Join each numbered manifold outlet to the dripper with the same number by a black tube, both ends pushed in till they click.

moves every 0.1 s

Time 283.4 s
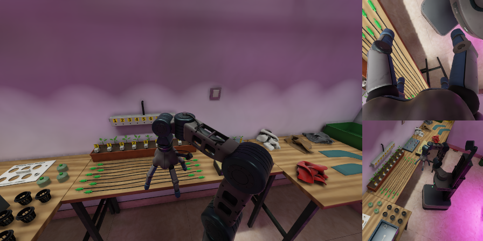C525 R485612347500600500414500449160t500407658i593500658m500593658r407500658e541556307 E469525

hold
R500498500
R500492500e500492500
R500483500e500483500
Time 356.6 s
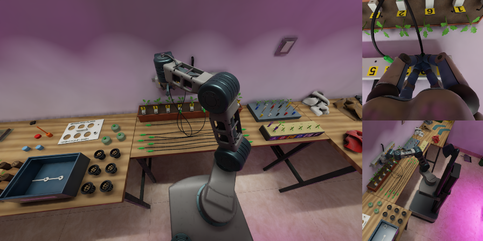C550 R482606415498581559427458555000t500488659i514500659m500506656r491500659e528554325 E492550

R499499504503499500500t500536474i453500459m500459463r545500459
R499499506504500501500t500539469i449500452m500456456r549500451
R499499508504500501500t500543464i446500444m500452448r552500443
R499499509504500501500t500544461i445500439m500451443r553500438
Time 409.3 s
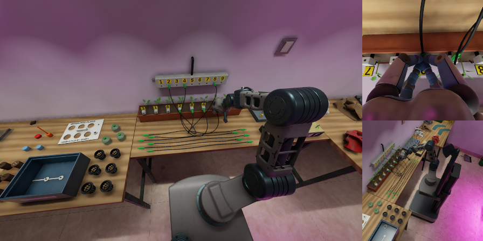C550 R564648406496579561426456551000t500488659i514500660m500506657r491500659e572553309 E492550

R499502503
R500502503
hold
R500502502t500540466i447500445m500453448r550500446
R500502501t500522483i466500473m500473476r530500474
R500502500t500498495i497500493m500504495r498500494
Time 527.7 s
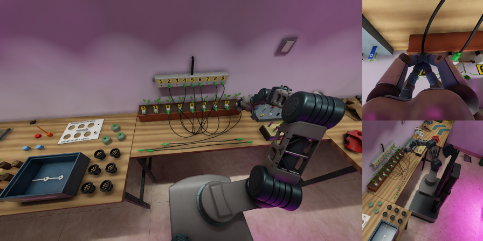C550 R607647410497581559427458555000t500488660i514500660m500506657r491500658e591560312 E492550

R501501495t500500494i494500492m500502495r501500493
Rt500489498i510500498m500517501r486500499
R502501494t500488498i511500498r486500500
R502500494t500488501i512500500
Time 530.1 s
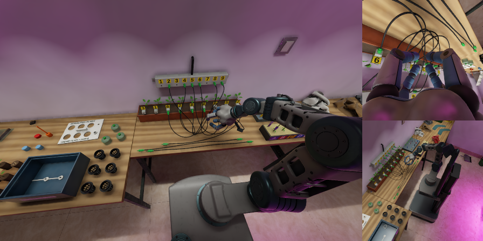C550 R543634365455580540411457486028t500476658i524500657m500523658r476500657e578547279 E492550

R447508489500481501500
R447508489500481501500
R448508489500481501500
R448507488500481501500e490505524
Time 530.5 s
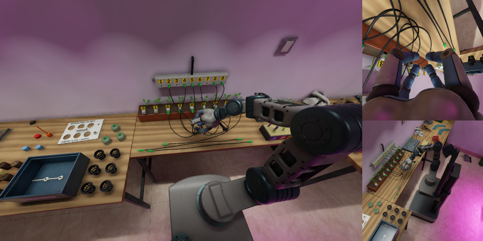C550 R520637360445579526419457461028t500476658i524500657m500523658r476500657e575547288 E492550

R447508488500482501500e487506526
R447508487501482501500e483505526
R447508488501482501500e480505528
R448508488500482501500e477508530
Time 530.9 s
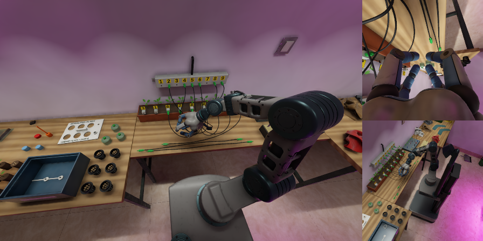C550 R497641355439579511433456440028t500476658i524500657m500523658r476500657e568550300 E492550

R450510488500482501500
R452514488500483501500
R462521490500487501500
R479531495500493501500
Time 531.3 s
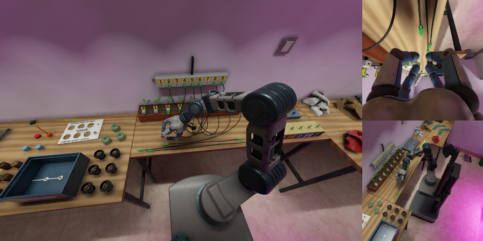C550 R477647349438578495449456426028t500476658i524500657m500523658r476500657e556554312 E492550

R493533498500497501500
R499527500
R500518500
R501508500
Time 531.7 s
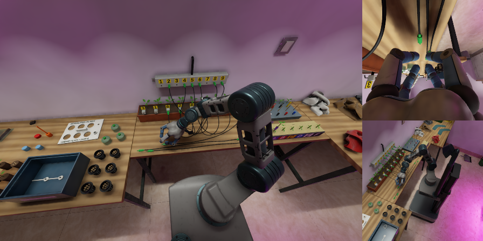C550 R475659349437578493452455425029t500476658i524500657m500523658r476500657e551558319 E492550

hold
hold
hold
hold
R500508502
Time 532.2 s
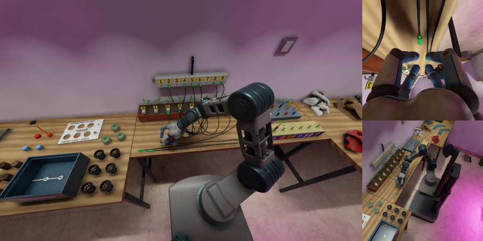C550 R475659349437578494452455425029t500476658i524500657m500523658r476500657e551558319 E492550

R500517505500501500500
R499521506
R499520506501501500500
R500517504501501500500
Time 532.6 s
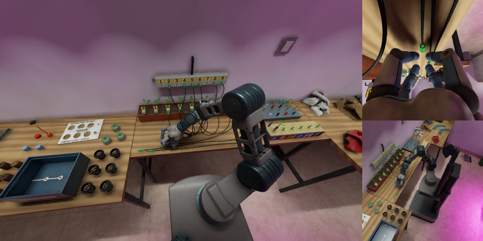C550 R475667351437578495451455425029t500476658i524500657m500523658r476500657e548562324 E492550

R501514502
R501510501
R500507500
hold
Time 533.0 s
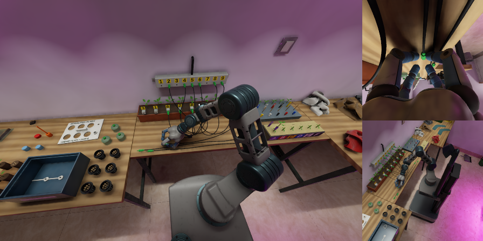C550 R475672352437578495451456425028t500476658i524500657m500523658r476500657e547565327 E492550

R500501500
hold
hold
hold
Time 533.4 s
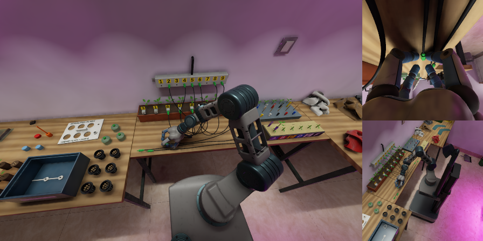C550 R475672352437578495451456425028t500476658i524500657m500523658r476500657e546565327 E492550

hold
Rt500506500i495500500m500495500r504500500
hold
Rt500506500i495500500m500495500r504500500
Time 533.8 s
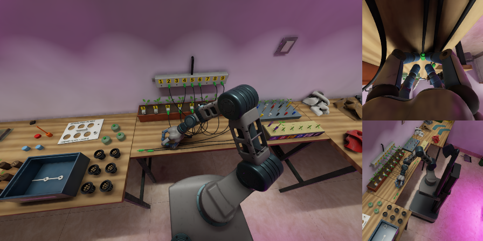C550 R475672352437578495451456425021t500480658i521500658m500520658r479500657e546565327 E492550

Rt500506500i495500500m500495500r504500500
Rt500506500i495500500m500495500r504500500
Rt500506500i495500500m500495500r504500501
Rt500507499i494500499m500494499r504500500
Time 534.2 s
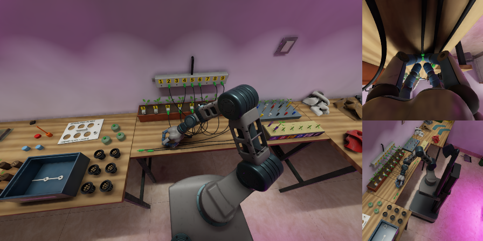C550 R475672352437578495451456425011t500485659i517500658m500515658r483500657e546565327 E492550

Rt500507499i493500499m500494500r505500500
Rt500508499i492500499m500495500r506500500
Rt500503498m500495500r505500500
Ri490500498m500495500r506500500
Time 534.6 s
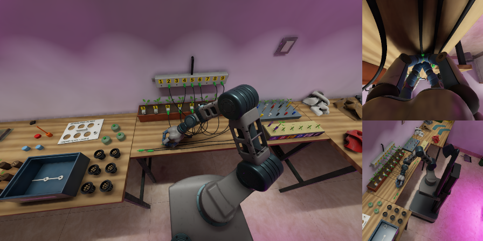C550 R475672352437578495451456425004t500487660i517500660m500510658r487500658e546565327 E492550

Ri489500497r507500499
Rt500510496i488500494m500492496r509500496
Rt500519490i475500484m500479486r521500486
Rt500527484i464500473m500468475r532500475
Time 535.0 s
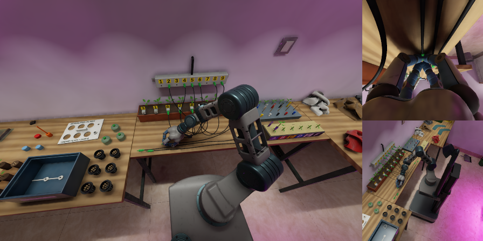C550 R475672352437578495451456425002t500487659i514500660m500508658r489500659e547565327 E492550

Rt500529482i461500471m500466473r535500473
Rm500468474r534500474
R499501500
hold
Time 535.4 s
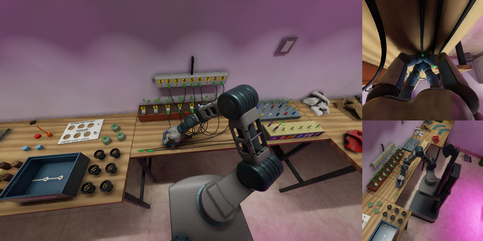C550 R475672352437578495451456425000t500487659i514500659m500506657r490500658e546565327 E492550

hold
hold
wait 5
R500490500
R500477500
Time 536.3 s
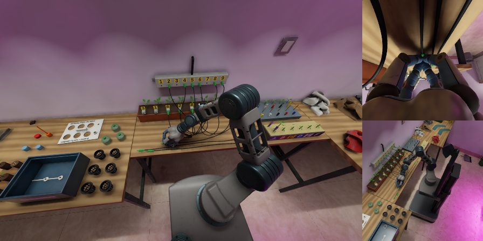C550 R475669352437578495451456425000t500487659i514500659m500506657r490500658e547564326 E492550

R501464500500501500500
R504458501500502500500
R511457505500507500500
R520459509500512500500
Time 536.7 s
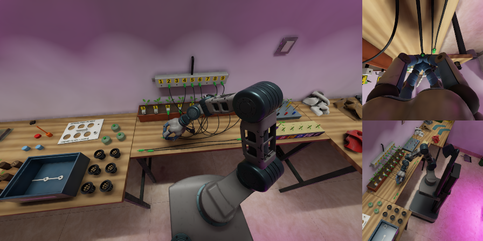C550 R478652353437578500445456429000t500487659i514500659m500506657r490500658e554556317 E492550

R526466511499516500500
R528472513499517500500
R529476514500518499500
R530477514500519499500
